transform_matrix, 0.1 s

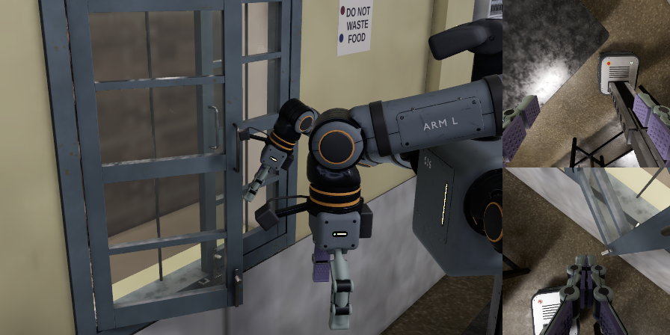R 462 -324 1248, 47 -7 -88, -14 -99 1, 0. L 403 336 1347, 0 0 -100, 0 -100 0, 106. Camera 556 1000 1766, -7 -94 -32, -100 7 0
right matrix: 0.870 -0.143 0.471 0.462 -0.122 -0.990 -0.074 -0.324 0.477 0.006 -0.879 1.248; gripper: 0.000
left matrix: 1.000 0.000 -0.001 0.403 0.000 -1.000 0.001 0.336 -0.001 -0.001 -1.000 1.347; gripper: 0.106

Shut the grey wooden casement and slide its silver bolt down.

right matrix: 0.813 -0.245 0.528 0.483 -0.219 -0.969 -0.113 -0.318 0.540 -0.024 -0.842 1.192
left matrix: 1.000 0.000 -0.001 0.403 0.000 -1.000 0.000 0.336 -0.001 0.000 -1.000 1.346
